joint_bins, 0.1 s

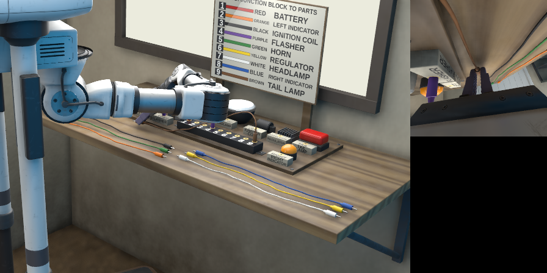R joints 17 84 -96 93 119 -59 121, 625 393 27, -37 55 -74, -83 -56 0, 10. Torso joints 628. Base. Camera -218 -1372 727, 49 80 -36, 86 -51 5

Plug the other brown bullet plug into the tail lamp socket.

126 135 133 123 132 115 126 0 128 128 128 128
